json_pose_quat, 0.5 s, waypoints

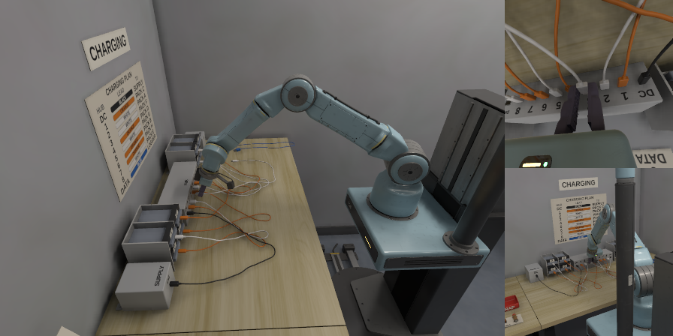R 735 -96 69, 38 0 -93, 0 100 -1, 14. Base. Camera 557 744 707, -1 -84 -54, -100 3 -2
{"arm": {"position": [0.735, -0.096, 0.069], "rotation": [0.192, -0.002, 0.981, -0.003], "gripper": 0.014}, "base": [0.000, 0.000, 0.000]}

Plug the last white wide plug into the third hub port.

{"arm": {"position": [0.744, -0.095, 0.055], "rotation": [0.193, -0.001, 0.981, -0.003], "gripper": 0.000}, "base": [0.000, -0.001, 0.000]}
